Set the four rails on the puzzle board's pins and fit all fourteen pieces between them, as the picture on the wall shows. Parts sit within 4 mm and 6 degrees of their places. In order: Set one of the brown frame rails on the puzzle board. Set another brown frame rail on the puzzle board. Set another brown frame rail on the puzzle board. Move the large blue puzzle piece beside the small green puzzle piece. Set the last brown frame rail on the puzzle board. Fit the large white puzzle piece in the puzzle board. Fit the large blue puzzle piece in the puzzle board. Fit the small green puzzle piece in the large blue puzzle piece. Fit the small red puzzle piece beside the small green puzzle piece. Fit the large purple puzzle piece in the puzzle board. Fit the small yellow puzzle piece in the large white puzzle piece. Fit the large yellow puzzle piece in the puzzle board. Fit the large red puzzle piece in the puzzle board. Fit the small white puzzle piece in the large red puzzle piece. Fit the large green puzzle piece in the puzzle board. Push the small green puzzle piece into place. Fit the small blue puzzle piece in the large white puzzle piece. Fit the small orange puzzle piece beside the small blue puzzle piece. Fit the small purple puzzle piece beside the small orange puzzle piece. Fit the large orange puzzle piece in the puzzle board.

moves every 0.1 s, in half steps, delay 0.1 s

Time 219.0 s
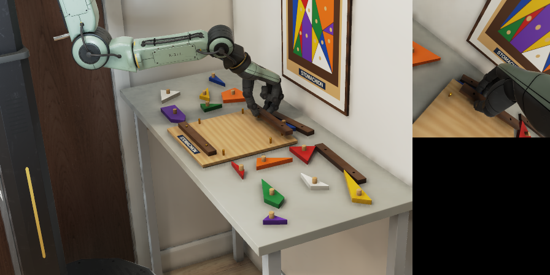C526 R528699704501600498591499541018t519538648i530575650m508575650r487552567e416641688

R500512500
R500510500
R500508500
R500506500
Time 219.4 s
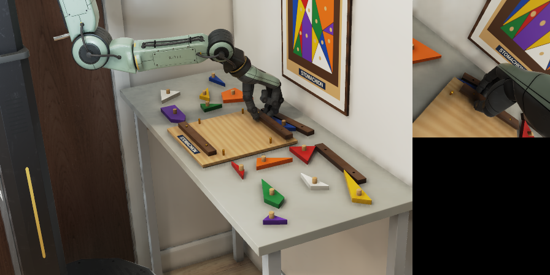C526 R528702704501600498591500541018t519538648i530575650m508575650r487552567e416641688

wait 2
Rt502520494i499490497m500491496
R500498500t501509498i499495499m500496499
Rt500499500i500501500m499500500
Rm500501500
Ri500501500
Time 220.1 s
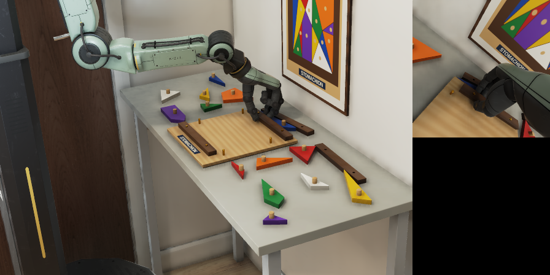C526 R528702704501600498591500541020t519537649i530576650m508576650r487552567e416641688

Rt500500499i500501500m500501500
Rt500499500i500502500m500502500
Rt500494500i500506500m500506500r500499502
Rt500492500i500507500m500507500r500498506
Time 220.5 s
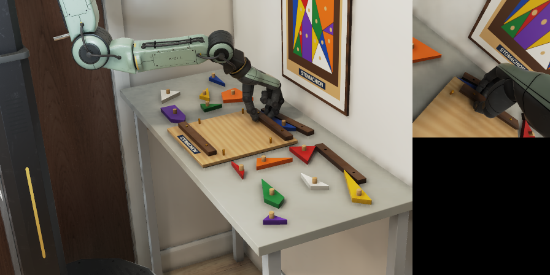C526 R528702704501600498591499541023t519535648i530578650m508578650r487552567e416641688

Rt500494500i500505500m500505500
Rr500499506
R498490500t500499500i500501500m500501500r500499506
R498472500t500498500i500502500m500502500r500499506
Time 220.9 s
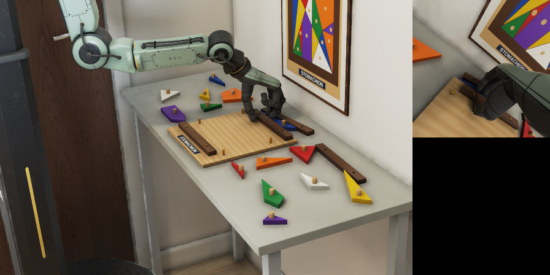C526 R528702704501600498591499541036t519528649i530584650m508584650r487550573e416641688

R504458494r500499504
R512454482r500499502
R524462462
R540474438500502500500
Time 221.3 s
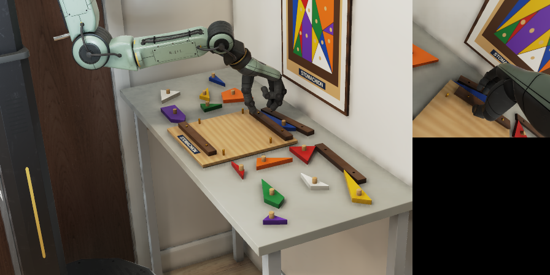C526 R529694703502600498591499541040t519527648i530586650m508586650r487549579e416640688

R554484418
R562484406500502502500
R562482404502504502500
R562482402
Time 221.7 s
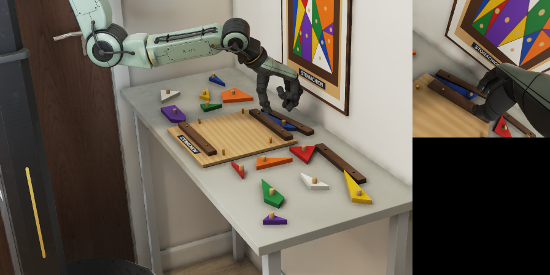C526 R540690686501600499592500540040t519527648i530586650m508586650r487548579e429638684

R562482402500504500500
R562482402
R562482404
R564482402498504500500
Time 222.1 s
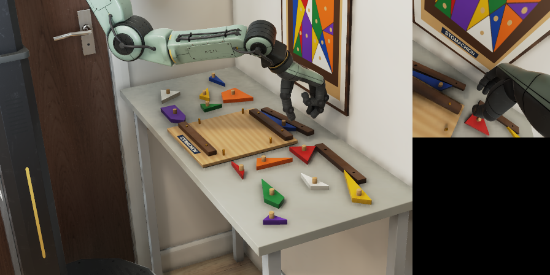C526 R554686664500600500593500538040t519527648i530586650m508586650r487548579e446631674

R560484408500504500500
R554484416
R544486432500502498500
R530490454
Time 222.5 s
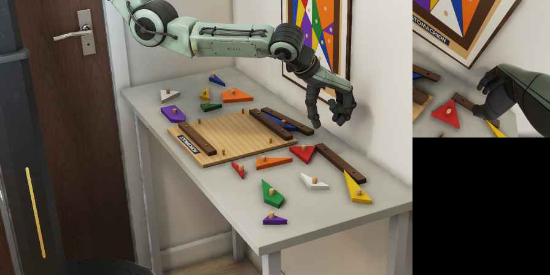C526 R567683644499600501593500536040t519527648i530586650m508586650r487548579e463617662

R516496476
R506498490498502500500
hold
R500498502
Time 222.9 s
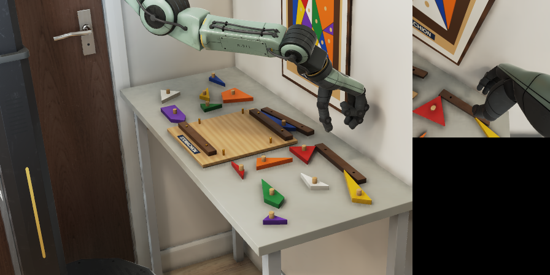C526 R572681637500600501594500535040t519526648i530586650m508586650r487548579e469610657

hold
hold
R500504500
R500516500e500516500
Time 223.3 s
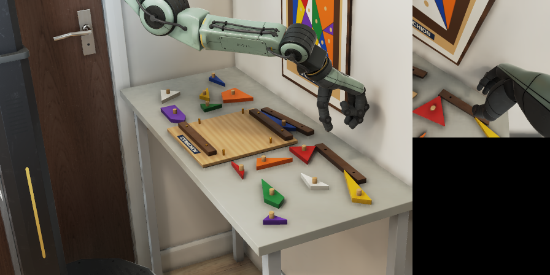C526 R572681637500600500594500535040t519526648i530586650m508586650r487548579e468611658

R500532500e498536500
R500544500e498546500
R500548500e500544500
R500548500e500540500
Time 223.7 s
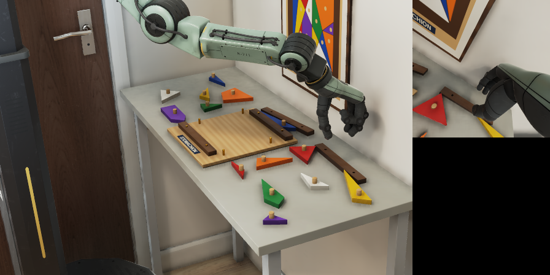C526 R572688637500600500594500535040t519526648i530586650m508586650r487548579e468617657

R500542500e500540500
R500528500e498542502
R500512500
hold
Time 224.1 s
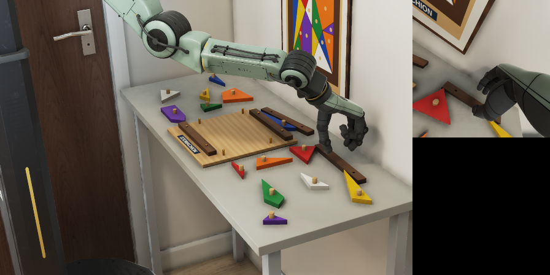C526 R572697637500600500594500535040t519526648i530586650m508586650r487548579e468626657

hold
hold
hold
R498512502t501502500i500499500m500498500
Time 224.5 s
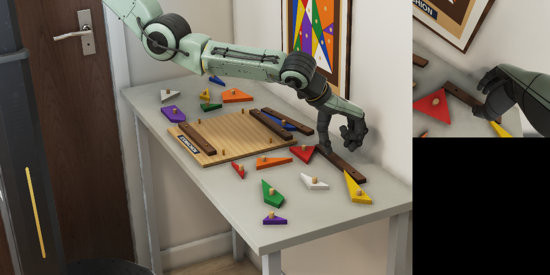C526 R572697637500600500594500535040t519526648i530586650m508586650r487548579e468627657

R496524502500498500500t501505500i500495500m500495500
R496532500m500495500
R500534498t500504500i500495500m500495500
R500528500t500503500i500495500m500495500
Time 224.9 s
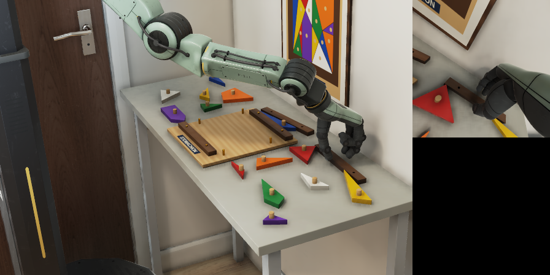C526 R571703637500600500593500536031t520531648i530581650m508581650r487548579e469626657

R500516502t500503500i500495500m500495500
R500506500t500503500i500495500m500495500
Rt500504500i500495500m500495500
Rt500504500i500495500m500494500
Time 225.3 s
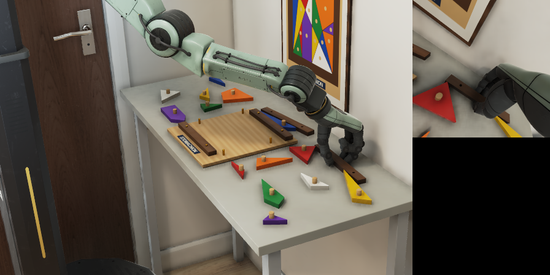C526 R571706637500600500593500536023t520533649i531576650m508576650r487548579e471624656

Rt499500500i500499500m500499500
Rt500509498i500497499m500497498r500500499
Rt501518495i499493497m500493496r500500496
R498500502t502524492i498490496m500490495
R500482502t502522493r500500496
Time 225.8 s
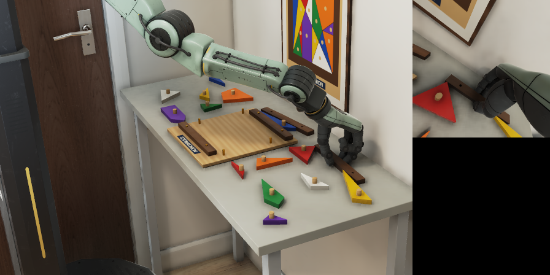C526 R571706637500600500593500536019t520535648i531574650m508573650r487548577e470624656

R500462500t502522493i498489497m499489496r500500497
R492454504500506498500r500500497
R482454508500514500500r500500497
R474460512500520500500i499488496r500501497
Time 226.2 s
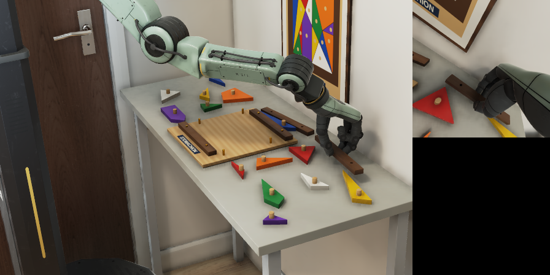C526 R570698638500600500595500532018t520536648i530574650m508573650r487548573e467628658

R464478516500528500500
R454496520500536502500m500489495r500501497
R450500522500540502500
R444498524500546500500
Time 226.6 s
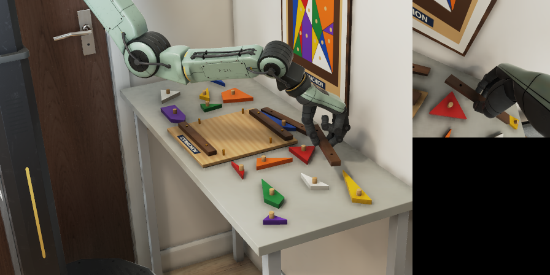C526 R562693641500600500600500509018t520536648i531573650m508573650r487550570e455640666

R438500526500550500500r500501498
R432502530500554500500
R430502532500558500500
R428502532500558502500
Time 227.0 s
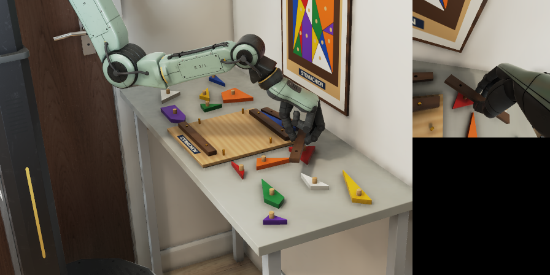C526 R547693647501600500595499470018t520536648i531573650m509573650r487551568e438650676

R426502532500560502500
R426502532500560502500
R426502532500560502500
R424502532500562502500
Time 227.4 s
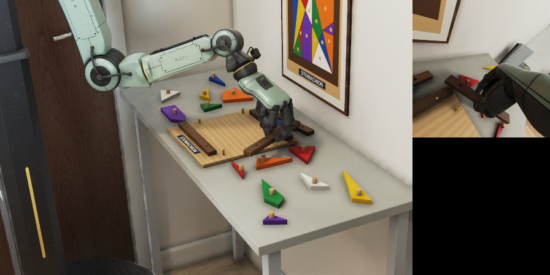C526 R533693653502600500576499435018t520536648i531573650m509573650r487551567e424655684

R432502530500556502500
R452502522500540502500
R474502512500522504500
R490502504500508504500
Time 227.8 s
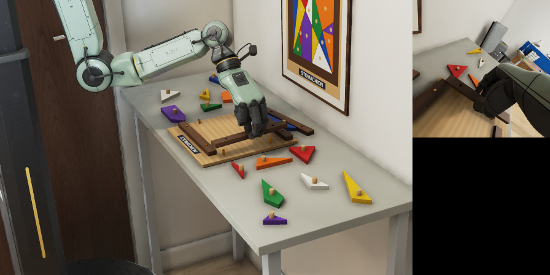C526 R518693659502600499543498410018t520536648i531573650m509573650r487551567e416656688

hold
hold
hold
R500502502
R500506502
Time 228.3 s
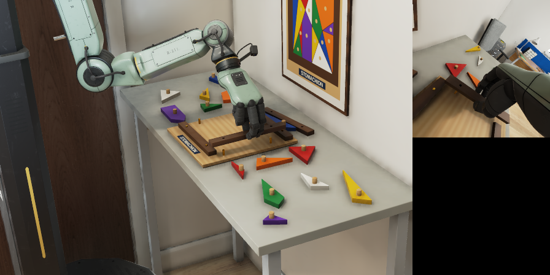C526 R517693659501600499541499409018t520536648i531573650m509573650r487551567e417656688

R498510502
R498512504500500502500
R498510504
R500508502t503522493r500501500
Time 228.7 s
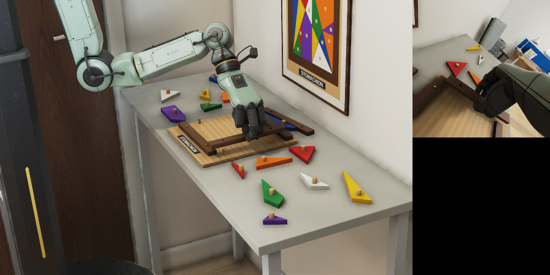C526 R517695660500600499541499409018t520536648i531573650m509573650r487551567e416656688

R500510502
R500510500
R500510496
R502508496
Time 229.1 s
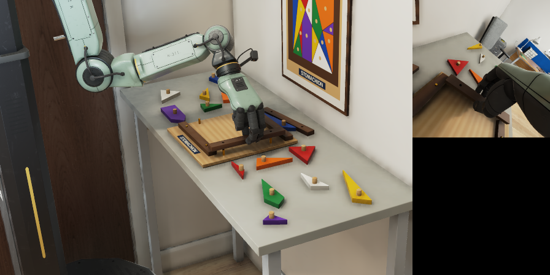C526 R517698660500600499541499409018t520536648i531573650m509573650r487551567e416657688

R502508496
R500510498
R500500500
hold
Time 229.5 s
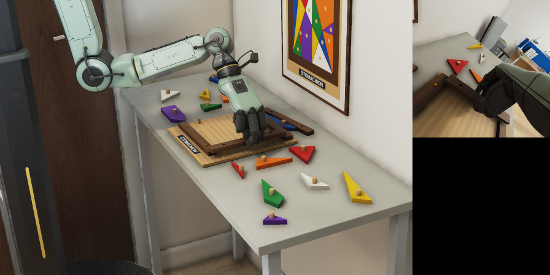C526 R517699659500600499541499409018t520536648i531573650m508573649r487552567e416656688

hold
hold
hold
hold
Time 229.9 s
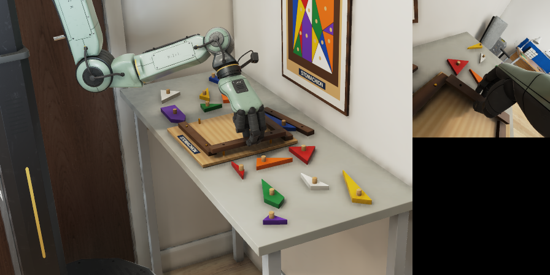C526 R517698659500600499541499409018t520536648i531573650m509573650r487552567e416657688

hold
R498500498498498500500
R498498498
R498498500500498500500
hold
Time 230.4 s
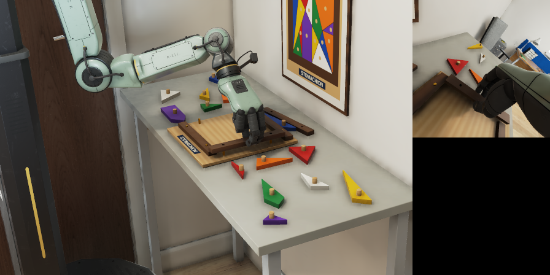C526 R517698659500600499542499409018t520536648i531573650m509573650r487552567e416657688

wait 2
R500498500
hold
R500502500
R500508500
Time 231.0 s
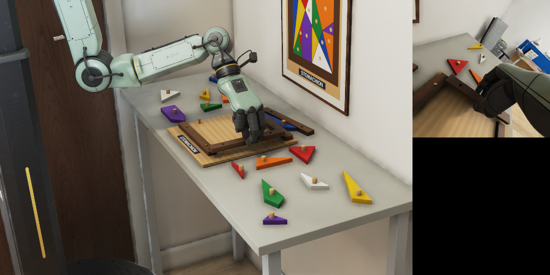C526 R517698659500600499543499409018t520536648i531573650m509573650r487552567e415657688

R500510500
R500510500
R500510500
R500510500
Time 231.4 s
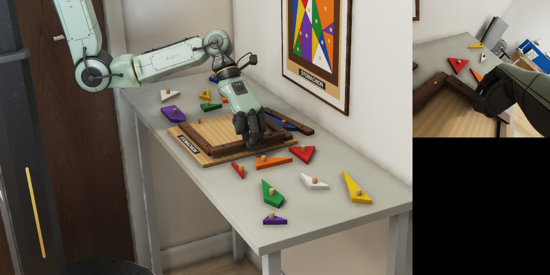C526 R517700659500600499543499410018t520536648i531573650m509573650r487552567e415657688

R500510500
R500510500
R500506500
hold
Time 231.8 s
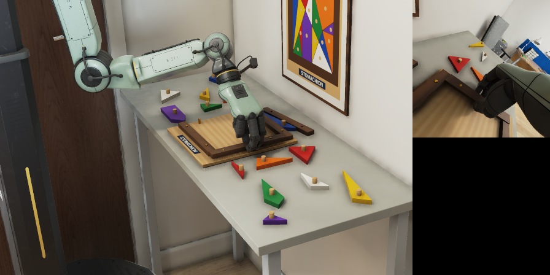C526 R517702659500600499542499409018t520536648i531573650m509573650r487552567e415657688

hold
Rt502516496i499493498m499493498
R498498500t501505499i500498499m500498499
Rt500499500i500501500m500500499
Rm500500499
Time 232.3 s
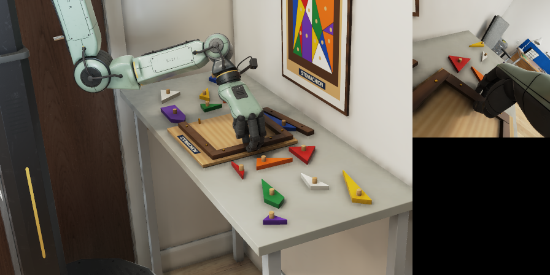C526 R517702659500600499543499409019t520535648i531573650m508573650r487552567e415657688

Rt500499500i500501500m500501500
Rm500501500
Rt500497500i500503500m500503500
Rt500493500i500508500m500509500r500498504
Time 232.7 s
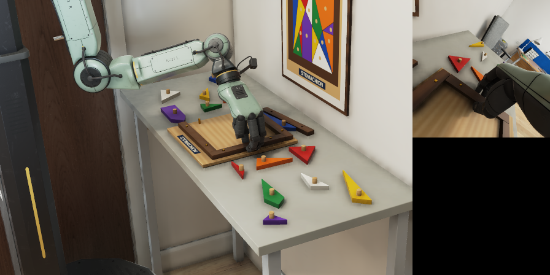C526 R517702659500600499543499409023t520533649i531575650m508575650r487552567e415657688

Rt499493500r500497507
Rt499497500r500497508
Rt499503500i499499500m500499500r500499509
R500486500t500507500i499495500m500495500
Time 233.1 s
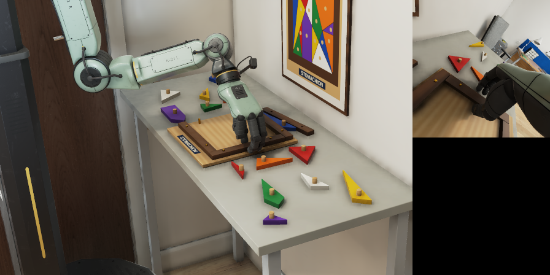C526 R517702659500600499543499409037t520527649i531583650m509584650r487549574e415657688

R500468500t500507500
R506458508500496500500t500506500i500496500m500495500
R514458520500492500500t500504499m500498499
R530472540500486502500t500499500i501500500m500499500
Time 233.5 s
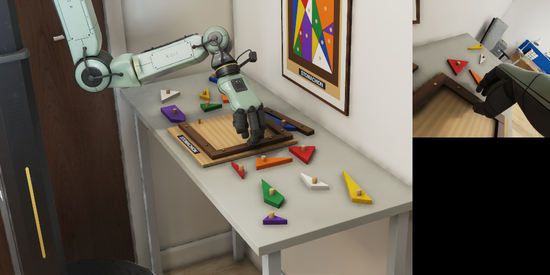C526 R517696660500600499544499410025t520534649i530578650m509579650r487549580e416657688

R546490560502480502500t500500499i500499500m500499500
R556502576502474500500t500504499i500497499m500497499r500500499
R562504586502470498500t501510498i499495499m499495499r500500496
R560508584502472500500t500498501i500501500m500500501r500500499
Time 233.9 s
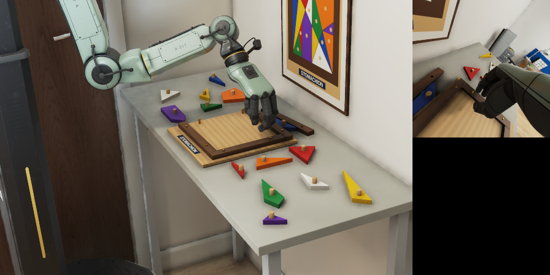C526 R526693672500600499556500417022t520536648i531576650m508576649r487549580e422655690

R556514578502474500500t500496501m500502501r500500501
R544516558502478498500t499495502i500503501
R528514538502486498500
R512508518
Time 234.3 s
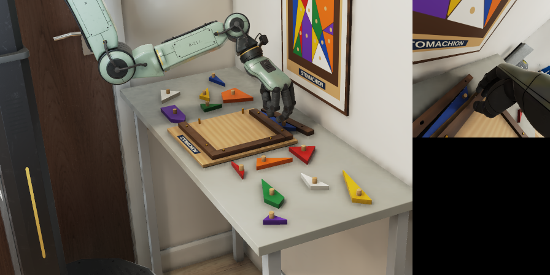C526 R537695688499600499570500429021t520536648i531577650m508576650r487549579e430654693

hold
R500500500
hold
R500500500500498500500t500503500i500499500m500499500
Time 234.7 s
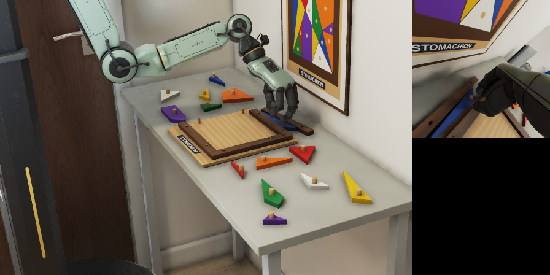C526 R540697691500600500573500432022t519536649i530577650m508577650r487549579e431653694

R506506506t500507500i500495500m500496500
R516514514t500507500m500495500
R516520514t500507499i500494500m500495500
R510524508t500506500i500494500m500495500
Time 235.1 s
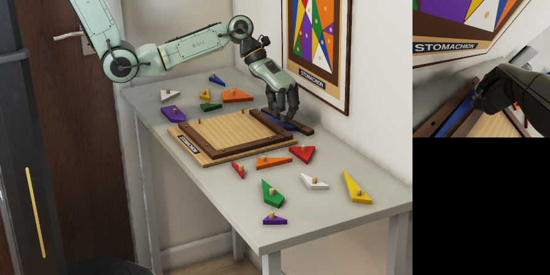C526 R541698693500600500574500432013t519541649i530573650m508574650r487549579e432653694

R502522504t500505500i500494500m500495500
R500512500500498498500t500499500i500494500m500495500
R498506500t500502499i500498499m500499499
R498504500t501506498i500498499m500499499r500500499
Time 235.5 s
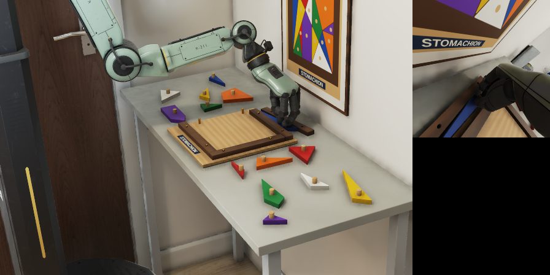C526 R543702694500600500574500433003t519545649i531567651m508568650r487549579e433653695

Rt501511497i499498499m500499499r500500496
R500504500i499497499
Rm500497499r500500496
Rt501508498r500500497
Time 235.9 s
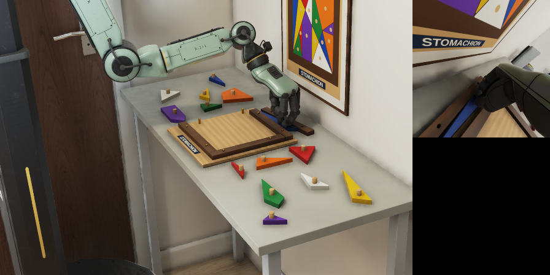C526 R543702694501600500574499433002t520547649i530567650m508568650r487549576e433653694

Rr500500497
R498490500r500500497
R498470500r500501497
R496452506500494502500
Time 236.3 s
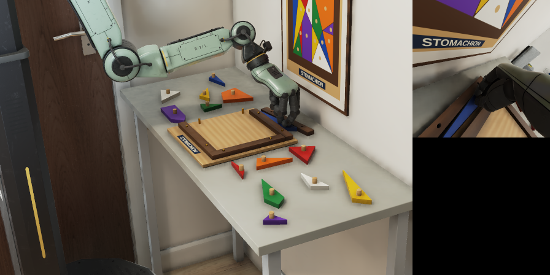C526 R542702694501600500574500433002t520547649i531567650m508568650r487549573e432653694

R488444518502482502500r500501497
R470458540502462500500
R454482560500442500500
R444496576500426500500r500501498
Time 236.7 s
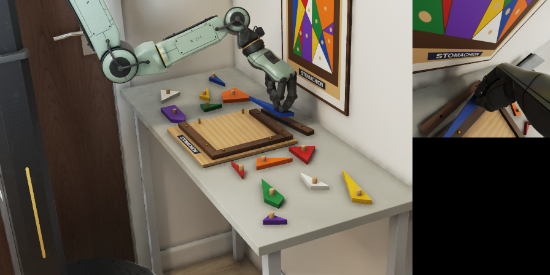C526 R539691698500600501584500445001t520547649i531567650m508568650r487550569e429654694

R438500586502416500500
R436500588504414500500
R438500586504416500500
R440500582504420500500
